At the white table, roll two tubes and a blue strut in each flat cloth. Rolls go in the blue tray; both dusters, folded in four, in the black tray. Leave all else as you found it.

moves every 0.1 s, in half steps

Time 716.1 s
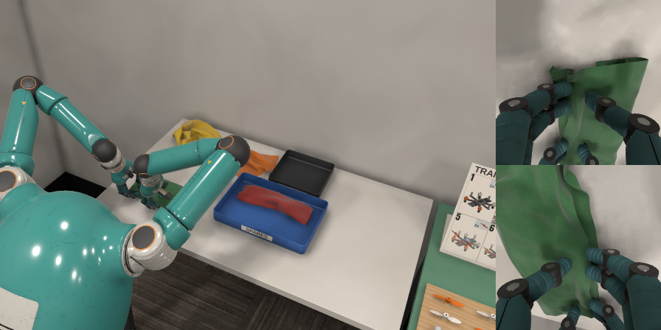C539 R439785545503593536444532423013t500484646i512515646m488515647e502699504 L419786557527593527547463580014t500516646i512485647m488485646e344698573

R496500493493498504500 L494502492491502504500
R496500493493498504500i500500501 L494500490493502504500
R496500493495500503500 L494500490493502504500i500499500
R496500493495500503500 L494500490493500504500
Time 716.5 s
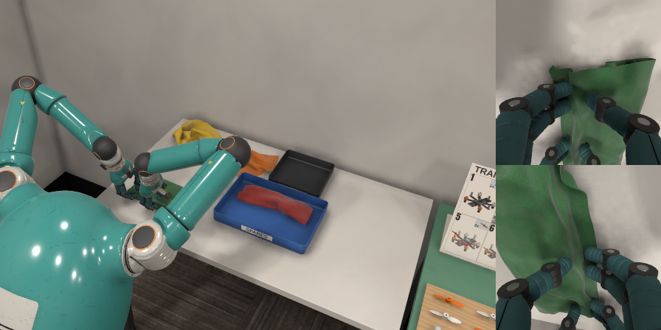C539 R438785544500595532444527422014t500484646i512515647m488515647e503700504 L418786555524595521549470582014t500516646i512485646m488485646e342698573

R496500493493498502500 L496502493493500502500
hold
L500500500
hold
Li500499501
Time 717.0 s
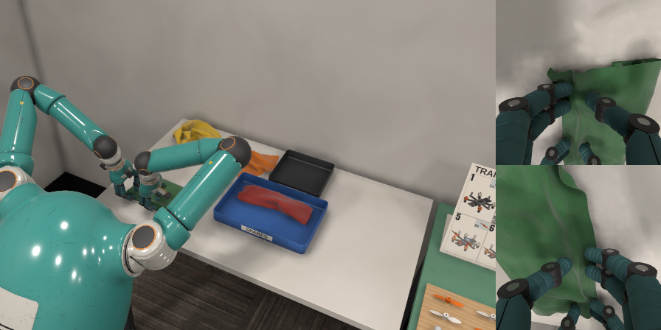C539 R437785543499596529445524420013t500484646i512515647m488515647e503700504 L417786554523596518549473583014t500516646i512485646m488485646e342699573

hold
R500498500 L500496500
R500492500498500501500 L498488499498502501500e496488493
R498488499496500501500 L496482499495502503500t500508500i500492500m500493500
R498484499494502500500 L496476499493502504500t500509500i500491500m500491501
